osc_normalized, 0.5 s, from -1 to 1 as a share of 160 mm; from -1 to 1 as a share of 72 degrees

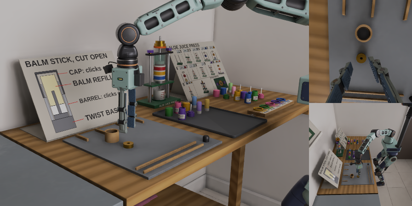R 507 478 87, 0 0 -100, 34 -94 0, 46. Base. Camera -266 1209 441, 65 -72 -26, -74 -67 1

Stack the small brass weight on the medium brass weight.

[-0.006, -0.013, -0.165, 0.000, 0.000, 0.000, 0.33, 0.000, -0.003, 0.000]
